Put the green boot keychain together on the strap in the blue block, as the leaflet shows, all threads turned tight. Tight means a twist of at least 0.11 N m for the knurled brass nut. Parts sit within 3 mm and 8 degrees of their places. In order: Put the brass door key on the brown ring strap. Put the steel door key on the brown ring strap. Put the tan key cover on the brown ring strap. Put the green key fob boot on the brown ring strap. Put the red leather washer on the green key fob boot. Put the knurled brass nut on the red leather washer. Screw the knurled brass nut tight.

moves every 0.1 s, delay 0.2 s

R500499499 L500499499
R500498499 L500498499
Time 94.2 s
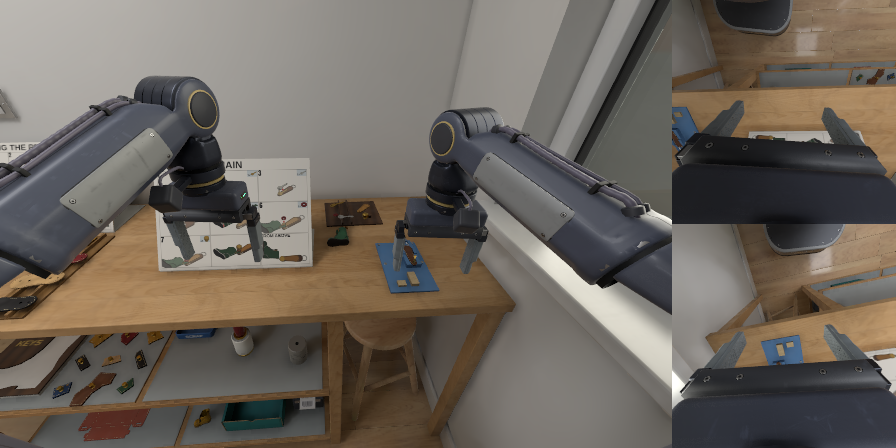C533 R544581338500600500400500504110e572541268 L453572335500600500400500504110e429542266 E503533

R500495499e500495500 L500494499e500495500
R500489499e500489500 L500489499e500489500
R500484499e500484500 L500485499e500484500
R500481499e500481500 L500481499e500481500
R500477499e500479501 L500476499e500479501
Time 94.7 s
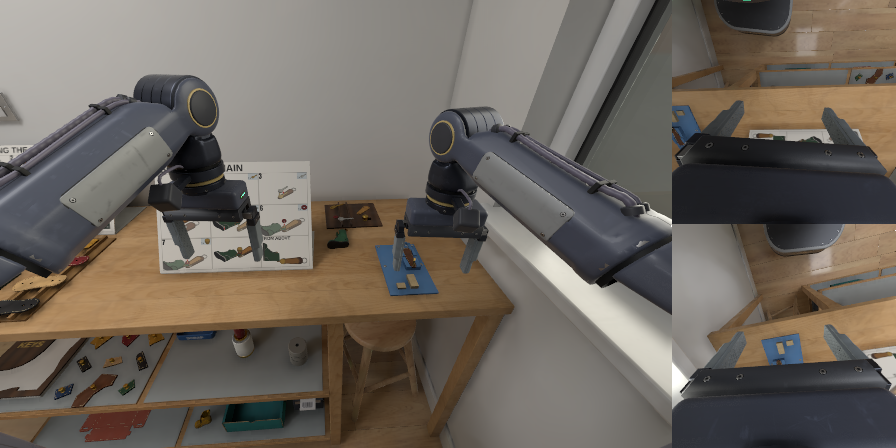C533 R544581338500600500400500504110e572542268 L453572335500600500400500504110e429543266 E503533

R500472499e499479502 L501472499e501479502
R501474499e499479501 L500475499e501479502
R501478499e499479500 L500478499e501479501
R500479499e500479500 L500478499e500479500
R500478499e500479501 L501478499e500479500
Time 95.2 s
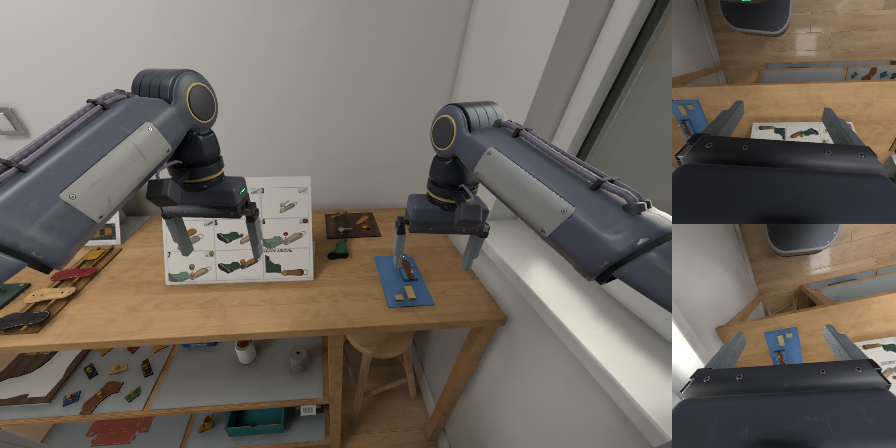C533 R544579338500600500400500504110e571543268 L453570335500600500400500504110e429543267 E503533

R500480499e500480500 L500481499e500480500
R500480499e500480500 L500480499e500480500
R500480499e500480500 L500480499e500480500
R500478499e500479500 L500478499e500479500
R500478499e500479500 L500478498e500479500
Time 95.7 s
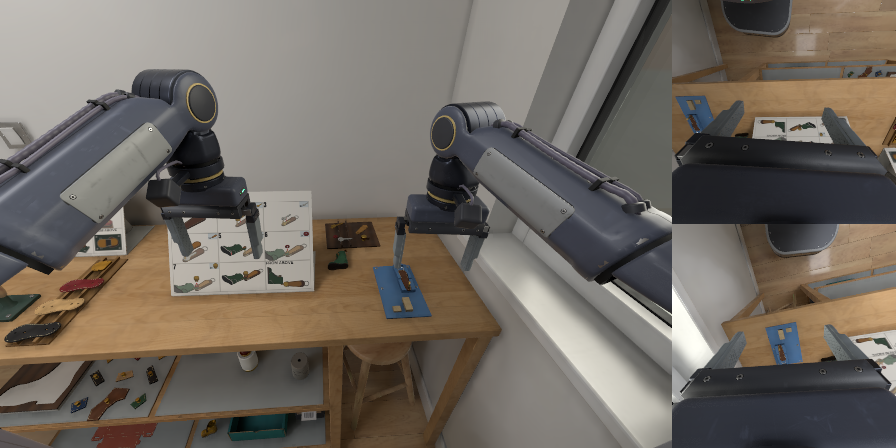C533 R544579338500600500400500504110e571543268 L453570335500600500400500504110e429543267 E503533

R500479499e500479500 L500478498e500479500
R500478499e500479500 L500478499e500479501
R500479498e500479500 L500479499e500479501
R500479498e500479500 L500479499e500479500
R500479499e500479500 L501479499e500479500
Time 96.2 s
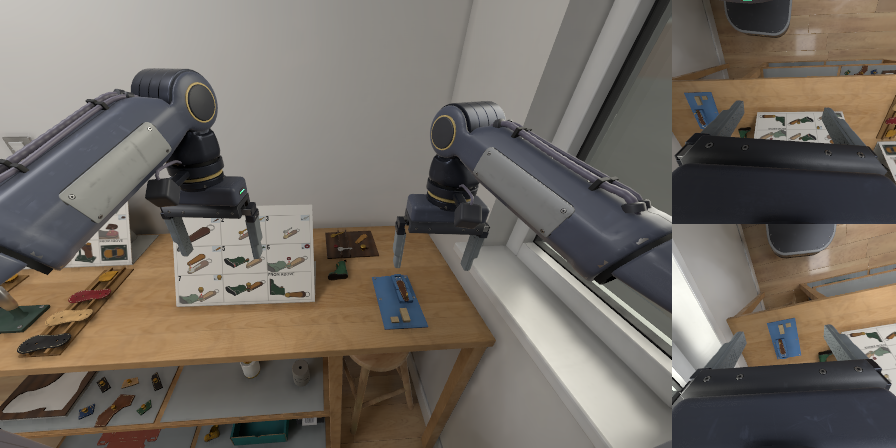C533 R544579338500600500400500504110e571543268 L453570335500600500400500504110e429543267 E503533

R500478499e500479501 L501478499e500479500
R500479499e500480501 L500479499e500479500
R500479499e500479500 L500479499e500479500
R501479499e500479500 L500479499e500479500
R501483499e501480499 L500483498e499480499
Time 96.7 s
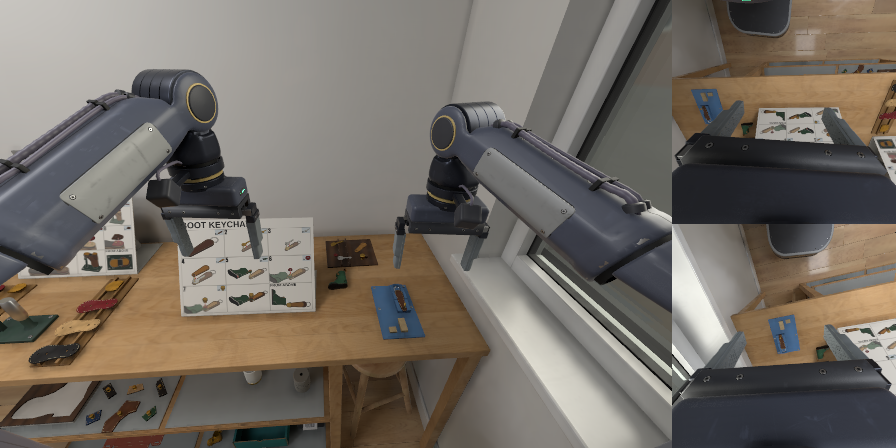C533 R543579338500600500400500504110e571543268 L453570335500600500400500504110e429543267 E503533

R500487499e501482499 L500487498e499482498
R500492499e500488499 L500492499e500488499
hold
R500498498 L500498499
hold
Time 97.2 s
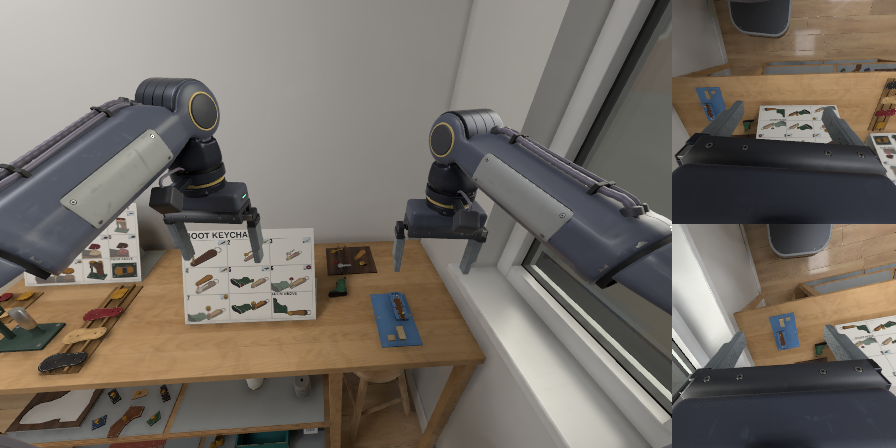C533 R544581338500600500400500504110e572542268 L453572335500600500400500504110e429542266 E503533

hold
R500499499
B500500501
B501499506
B502497514
B503494522
